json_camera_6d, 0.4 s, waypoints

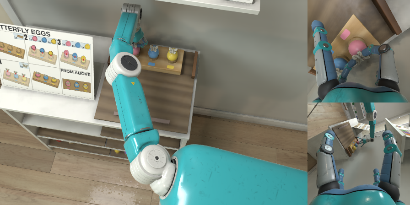R 538 -54 946, -95 -4 32, 4 -100 1, 126, tips 0 -73 123, 72 0 123, 0 72 123, -72 0 123. L -85 -250 1335, -1 41 91, -98 -16 7, 23, tips 0 19 111, 90 0 114, 0 -18 111, -85 0 117. Base. Camera 1221, 1 -40 -92
{"right": {"position": [0.538, -0.054, 0.946], "rotation": [-0.319, -0.028, -0.947, 0.044, -0.999, 0.014], "gripper": 0.126, "thumb": [0.000, -0.073, 0.123], "index": [0.072, 0.000, 0.123], "middle": [0.000, 0.072, 0.123], "ring": [-0.072, 0.000, 0.123]}, "left": {"position": [-0.085, -0.250, 1.335], "rotation": [-0.177, 0.897, -0.406, -0.984, -0.164, 0.067], "gripper": 0.023, "thumb": [0.000, 0.019, 0.111], "index": [0.090, 0.000, 0.114], "middle": [0.000, -0.018, 0.111], "ring": [-0.085, 0.000, 0.117]}, "base": [0.000, 0.000, 0.000]}

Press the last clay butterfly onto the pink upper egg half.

{"right": {"position": [0.539, -0.054, 0.946], "rotation": [-0.319, -0.027, -0.947, 0.044, -0.999, 0.013], "gripper": 0.126, "thumb": [0.000, -0.073, 0.123], "index": [0.072, 0.000, 0.123], "middle": [0.000, 0.072, 0.123], "ring": [-0.072, 0.000, 0.123]}, "left": {"position": [-0.085, -0.247, 1.340], "rotation": [-0.177, 0.897, -0.406, -0.984, -0.164, 0.068], "gripper": 0.008, "thumb": [0.000, 0.016, 0.109], "index": [0.090, 0.000, 0.114], "middle": [0.000, -0.015, 0.110], "ring": [-0.085, 0.000, 0.117]}, "base": [0.000, 0.000, 0.000]}
